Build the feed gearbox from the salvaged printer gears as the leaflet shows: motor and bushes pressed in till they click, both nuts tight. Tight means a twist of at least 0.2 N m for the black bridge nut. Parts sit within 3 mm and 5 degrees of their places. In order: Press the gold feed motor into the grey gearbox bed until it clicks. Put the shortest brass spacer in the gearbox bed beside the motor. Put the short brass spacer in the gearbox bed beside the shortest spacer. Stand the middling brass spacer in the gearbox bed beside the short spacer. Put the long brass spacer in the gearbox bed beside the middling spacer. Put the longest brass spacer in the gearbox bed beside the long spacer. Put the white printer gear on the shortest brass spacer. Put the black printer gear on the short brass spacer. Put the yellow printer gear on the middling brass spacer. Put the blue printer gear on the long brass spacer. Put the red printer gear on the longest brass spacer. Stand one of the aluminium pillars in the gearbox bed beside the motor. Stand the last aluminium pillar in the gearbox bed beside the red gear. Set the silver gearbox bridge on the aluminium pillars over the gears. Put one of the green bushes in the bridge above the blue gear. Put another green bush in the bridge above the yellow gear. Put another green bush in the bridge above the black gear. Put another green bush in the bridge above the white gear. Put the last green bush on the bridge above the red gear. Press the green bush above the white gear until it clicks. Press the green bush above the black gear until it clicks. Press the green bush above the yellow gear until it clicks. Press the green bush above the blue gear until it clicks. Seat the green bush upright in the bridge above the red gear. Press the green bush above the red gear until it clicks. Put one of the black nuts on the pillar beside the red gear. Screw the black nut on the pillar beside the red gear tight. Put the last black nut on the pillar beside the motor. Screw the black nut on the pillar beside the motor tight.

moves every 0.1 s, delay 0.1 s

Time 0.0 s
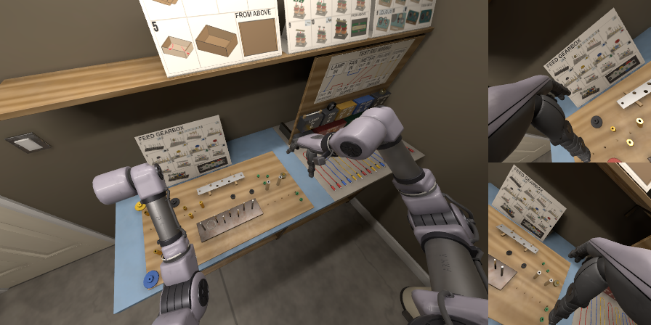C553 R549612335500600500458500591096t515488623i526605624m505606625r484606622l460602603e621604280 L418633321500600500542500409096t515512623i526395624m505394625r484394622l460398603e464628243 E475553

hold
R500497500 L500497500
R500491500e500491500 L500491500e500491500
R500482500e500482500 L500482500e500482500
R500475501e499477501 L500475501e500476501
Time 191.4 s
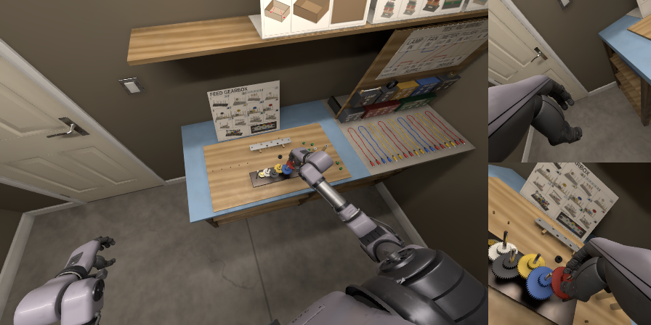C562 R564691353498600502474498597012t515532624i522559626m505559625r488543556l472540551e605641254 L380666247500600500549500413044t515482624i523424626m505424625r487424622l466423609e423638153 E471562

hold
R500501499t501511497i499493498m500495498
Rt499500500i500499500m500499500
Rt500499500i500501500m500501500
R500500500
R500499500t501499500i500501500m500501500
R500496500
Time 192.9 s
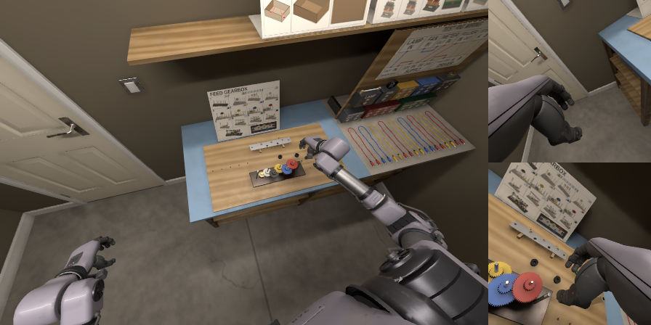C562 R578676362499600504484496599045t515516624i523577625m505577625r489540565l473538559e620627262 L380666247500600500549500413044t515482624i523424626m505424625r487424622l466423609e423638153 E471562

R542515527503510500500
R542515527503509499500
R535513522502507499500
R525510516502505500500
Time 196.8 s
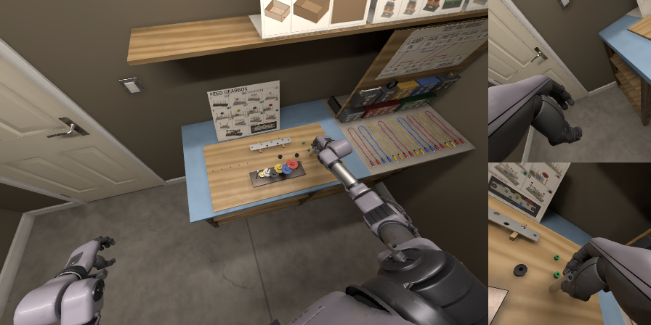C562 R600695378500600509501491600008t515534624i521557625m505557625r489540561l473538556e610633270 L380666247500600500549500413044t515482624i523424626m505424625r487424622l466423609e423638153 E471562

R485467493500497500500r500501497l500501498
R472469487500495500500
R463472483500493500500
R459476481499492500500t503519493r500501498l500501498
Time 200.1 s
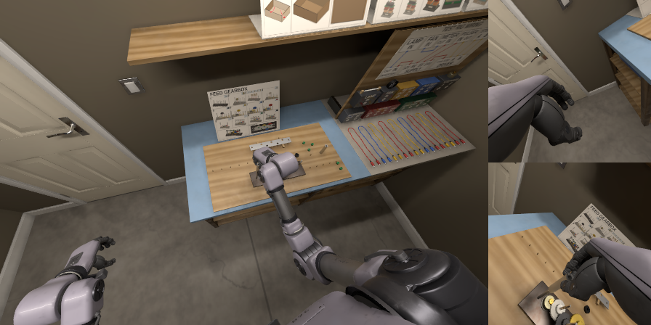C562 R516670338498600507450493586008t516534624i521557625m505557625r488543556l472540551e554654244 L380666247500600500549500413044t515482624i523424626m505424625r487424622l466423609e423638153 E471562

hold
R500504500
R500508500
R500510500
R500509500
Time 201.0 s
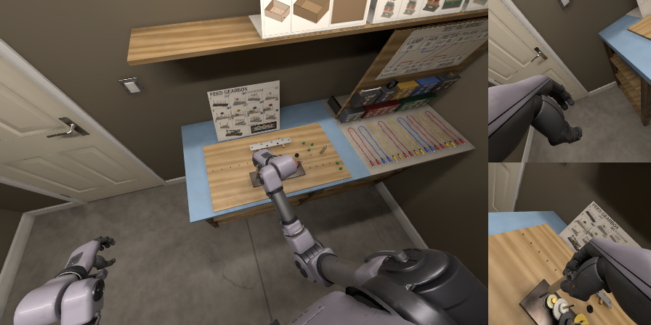C562 R516674338498600507450493586008t516534624i521557625m505557625r488543556l472540551e554654243 L380666247500600500549500413044t515482624i523424626m505424625r487424622l466423609e423638153 E471562

R500502500
R500508500
R500516500
R500521500
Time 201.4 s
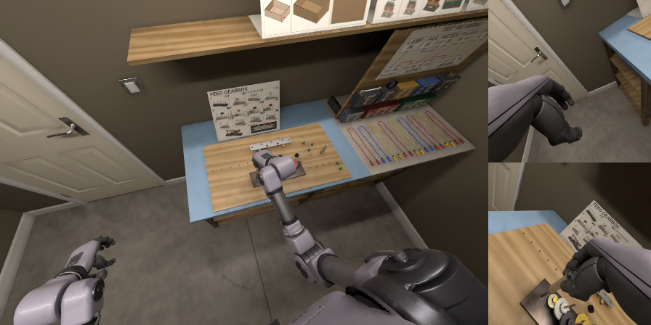C562 R516676338498600507450493586008t516534624i521557625m505557625r488543556l472540551e555654242 L380666247500600500549500413044t515482624i523424626m505424625r487424622l466423609e423638153 E471562

R500522500t501518493m500491495
R500522500
R500521500
R500522500
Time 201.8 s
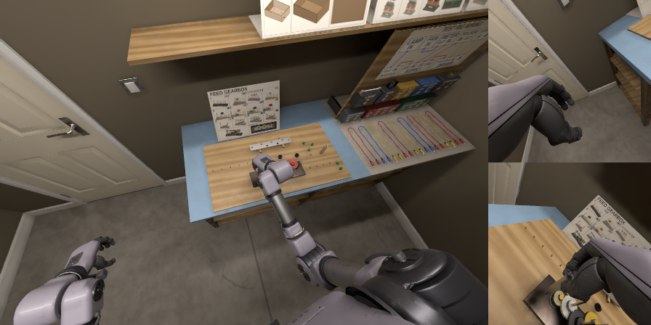C562 R516685338498600507450493586008t515534624i521557625m505557625r488543556l472540551e556654240 L380666247500600500549500413044t515482624i523424626m505424625r487424622l466423609e423638153 E471562

R500521500
R500515500
R500508500
hold
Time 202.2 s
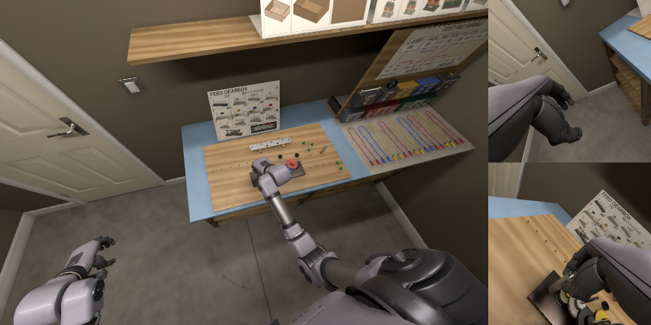C562 R516692338498600507450493586008t515534623i521557625m505557625r488543556l472540551e557654239 L380666247500600500549500413044t515482624i523424626m505424625r487424622l466423609e423638153 E471562

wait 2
R500501500t501510497i500495498m500495498
Rt500499500i500499500m500499500
Ri500501500m500501500
R500500499i500501500
R500499499t500500499i500501500m500501500
R500496500t500499500i500501500m500501500
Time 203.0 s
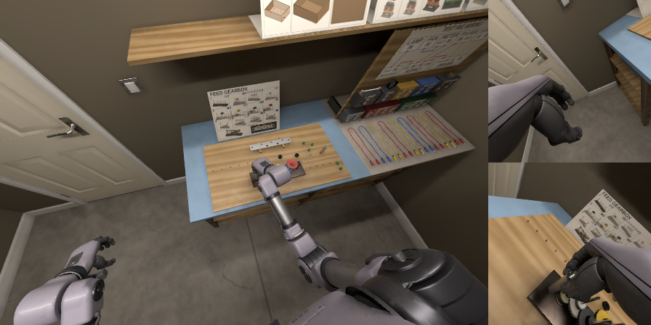C562 R516693338498600507450493586012t515531624i521558625m505559625r488543556l472540551e557654239 L380666247500600500549500413044t515482624i523424626m505424625r487424622l466423609e423638153 E471562

R501488501t500496500i501505500m500506500
R506479503500501500500t500491501i501512500m500512500r500498505l500499504
R518476508500503500500t500489501i501513500m500513500r500499505l501497505
R532476514500505500500t500488500i501513500m500512500r500500506l501498506
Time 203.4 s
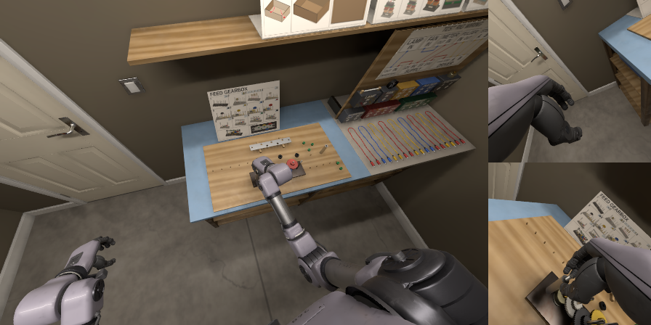C562 R517688338498600507451493587021t515528624i522564625m505564625r488542556l472540552e558654240 L380666247500600500549500413044t515482624i523424626m505424625r487424622l466423609e423638153 E471562

R541478518500506500500t500492500i501508500m500508500r500499506l500499504
R544481518500506500500t500496500l500500503
R545488518500507500500i500502500l500500502
R547492520500507500500r500500501
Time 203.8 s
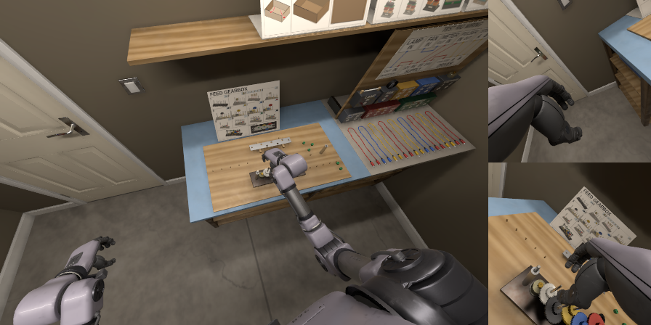C562 R532679345498600507458493590045t515516624i523576625m505577625r489540564l473538558e575653248 L380666247500600500549500413044t515482624i523424626m505424625r487424622l466423609e423638153 E471562

R547496520500507500500r500500501
R547497520500507500500
R548498520500507500500
R547498520500507500500
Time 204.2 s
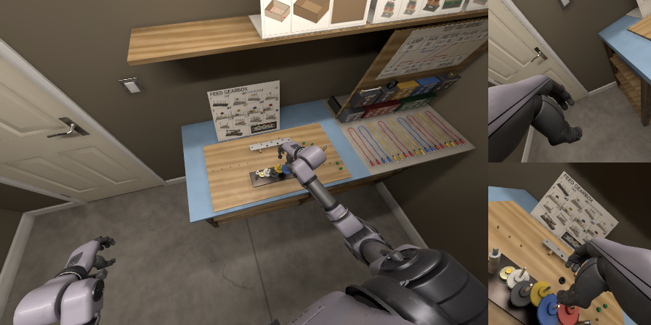C562 R552677353499600507467493594046t515516624i523577625m505577625r489540566l473538559e598644256 L380666247500600500549500413044t515482624i523424626m505424625r487424622l466423609e423638153 E471562

R548498520501508500500
R549498520501508500500
R548502520501507500500
R547505520500507500500
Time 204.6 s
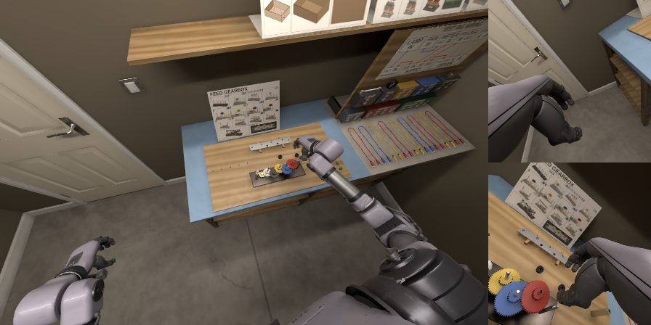C562 R571676361499600508477492597046t515516624i523577625m505577625r489540566l473538559e616631262 L380666247500600500549500413044t515482624i523424626m505424625r487424622l466423609e423638153 E471562

R546508519500507500500
R547509520501507500500
R547510520501507500500
R547510520501507500500
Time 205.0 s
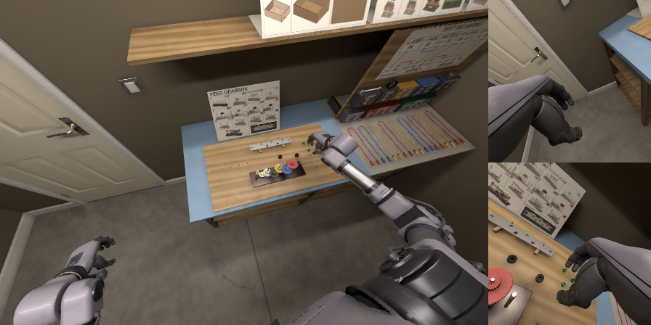C562 R590679370499600508487492599046t515516624i523577625m505577625r489540566l473538559e624622266 L380666247500600500549500413044t515482624i523424626m505424625r487424622l466423609e423638153 E471562

R546509519501507500500
R545509519501507500500
R537508515500506500500
R526506511500504500500
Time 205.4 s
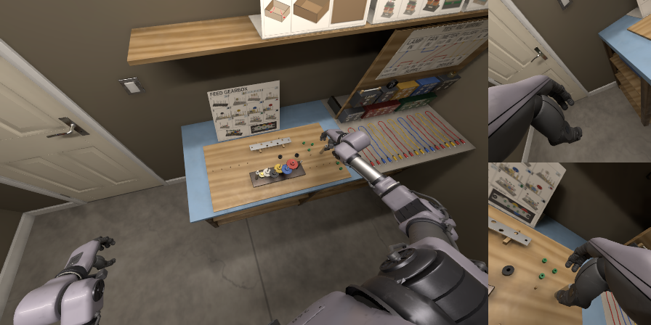C562 R610683378499600508497492600046t515516624i523577625m505577625r489540566l473538559e623619270 L380666247500600500549500413044t515482624i523424626m505424625r487424622l466423609e423638153 E471562

R513503506
R505501502501501499500
R500500500
hold
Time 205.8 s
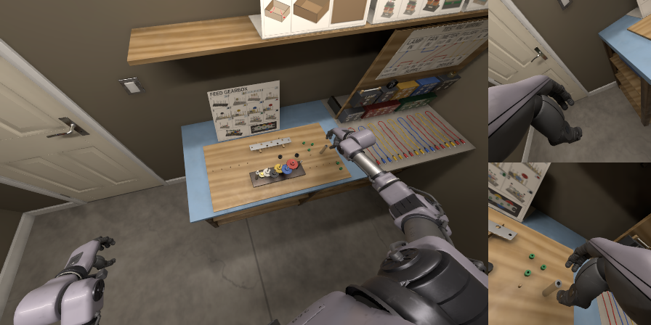C562 R617684381500600509500491600046t515516624i523577625m505577625r489540566l473538559e622620273 L380666247500600500549500413044t515482624i523424626m505424625r487424622l466423609e423638153 E471562

R499502501t500502500i500498500m500498500
R500511501t500505500i500495500m500495500
R500521502t500505500
R499525502t500505500i500495500m500495500
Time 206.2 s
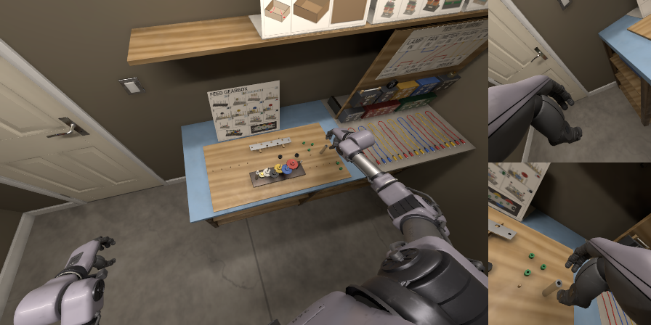C562 R617686381500600509501491600042t515518624i523575625m505575625r489540566l473538559e620621273 L380666247500600500549500413044t515482624i523424626m505424625r487424622l466423609e423638153 E471562

R499521502t500504500i500496500m500496500
R500514501i500498500m500498500
R500509501t500501500i500499500
R500505501t500502500i500499500m500499500
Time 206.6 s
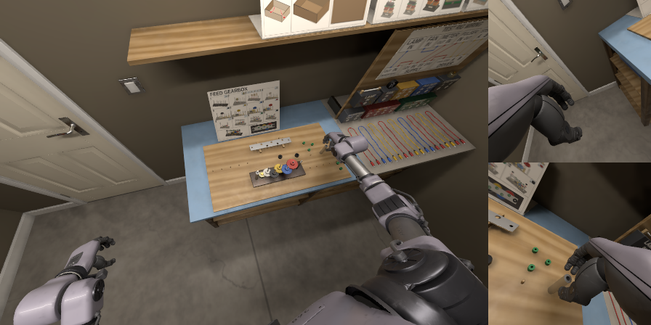C562 R617694382500600509501491600032t515523624i523570625m505570625r489540566l473538559e613626275 L380666247500600500549500413044t515482624i523424626m505424625r487424622l466423609e423638153 E471562

R500503500t500501500
hold
hold
hold
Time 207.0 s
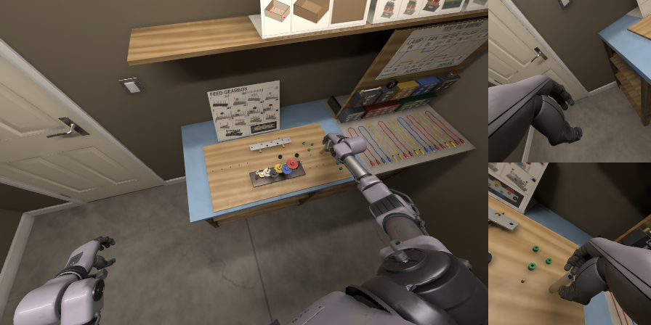C562 R617696382500600509501491600030t515524624i522569625m505569625r489540566l473538559e612627275 L380666247500600500549500413044t515482624i523424626m505424625r487424622l466423609e423638153 E471562

Rt500504500i500496500m500497500
Rt500505500i500495500m500495500
R501500501t500505500i499495500
Rt500505500i499495500m500495500
Rt500504500i499495500m500495500
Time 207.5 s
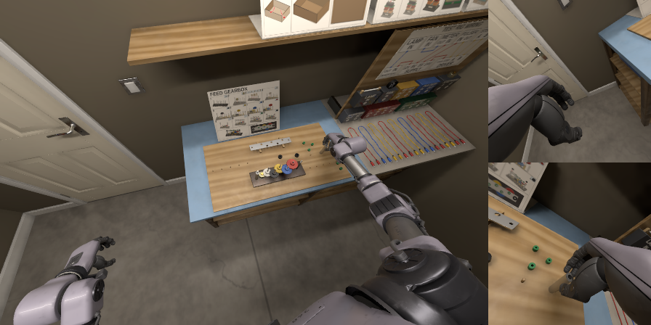C562 R617696382500600509501491600020t515529624i522564625m505564625r489540566l473538559e612627276 L380666247500600500549500413044t515482624i523424626m505424625r487424622l466423609e423638153 E471562

Rt500504500i499494500m500495500
Rt500505500i499494500m500495500
Rt500501500i499494500m500495500
Rt500502499i500498499m500500499
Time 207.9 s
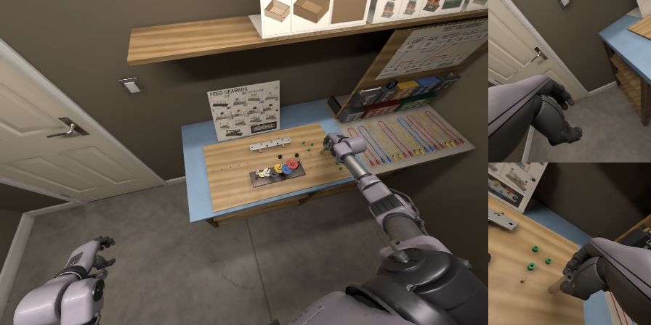C562 R617696382500600509501491600012t515532625i521559626m505559626r489540566l473538559e612627276 L380666247500600500549500413044t515482624i523424626m505424625r487424622l466423609e423638153 E471562

Rt501508497i500496498m500498498r500500499
R500498499t502515495i500495497m500497497r500500497l500500498
R499487500t502521493i499490496m500492497
R498475499t502521493i499488496m500491497r500500497l500500497
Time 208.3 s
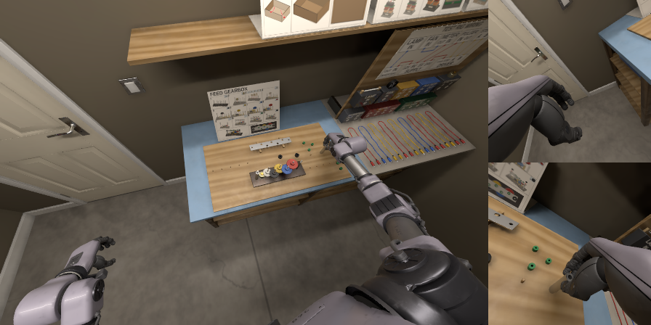C562 R617695382500600509501491600010t515534624i521558625m505559624r489540564l473538558e612627276 L380666247500600500549500413044t515482624i523424626m505424625r487424622l466423609e423638153 E471562

R490468493499502500500r500500497
R479466485499504501500m500491496l500500498
R468469479499506501500i499488495r500500497l500500498
R463472475500506500500r500501497l500500498
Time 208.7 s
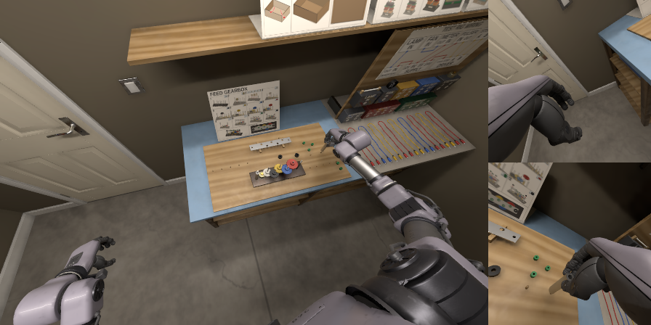C562 R611682378500600509505491600008t514535624i521558626m505558625r489540561l473538556e621621271 L380666247500600500549500413044t515482624i523424626m505424625r487424622l466423609e423638153 E471562

R460474474500506500500
R460474474499507500500t503520493r500501497l500501498
R461475475499507500500
R460475474499507500500
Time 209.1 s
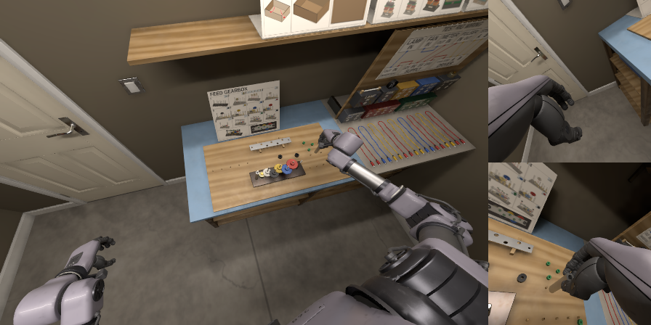C562 R595671368502600509514491599008t514534624i521558625m505558625r488541557l473538553e628616266 L380666247500600500549500413044t515482624i523424626m505424625r487424622l466423609e423638153 E471562

R460481473499506500500r500501499l500501498
R459487474499506500500
R466498478499506500500
R475506484499504500500
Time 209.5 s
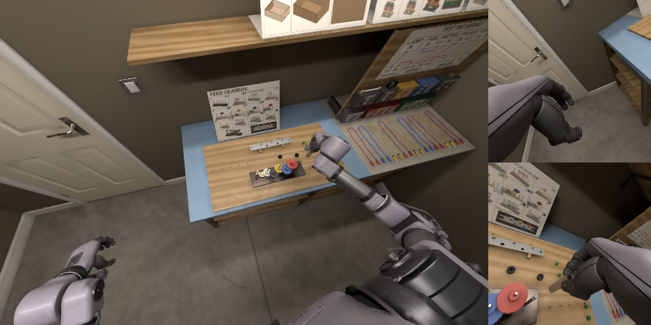C562 R579664357503600508523491597008t514534624i521558625m505558625r488542556l472539551e622626262 L380666247500600500549500413044t515482624i523424626m505424625r487424622l466423609e423638153 E471562

R486507491499502500500
hold
hold
hold
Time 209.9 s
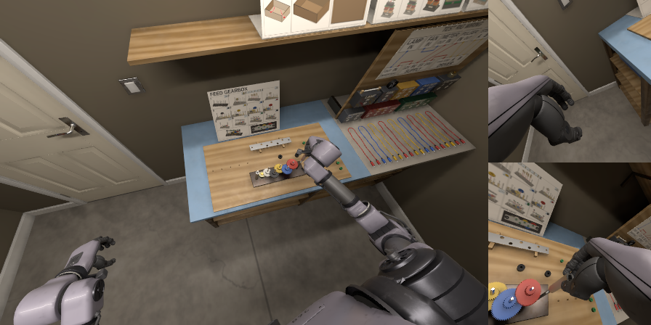C562 R574666354503600507526492596008t514534624i521558625m505558625r488542556l472539551e611636258 L380666247500600500549500413044t515482624i523424626m505424625r487424622l466423609e423638153 E471562

R499502500
R499504499499500501500
hold
hold
